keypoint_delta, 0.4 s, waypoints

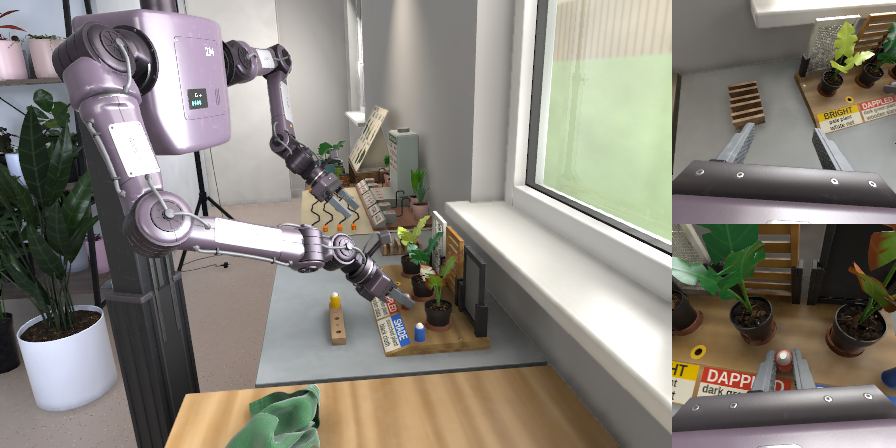R 131 482 950, 72 67 20, 27 0 -96, 20. L 24 365 1311, 69 69 -21, -29 0 -96, 76. Base. Camera 522, -2 30 95, 100 5 0

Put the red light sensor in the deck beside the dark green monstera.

R499501501495500517505500481 L500500500 B500500500
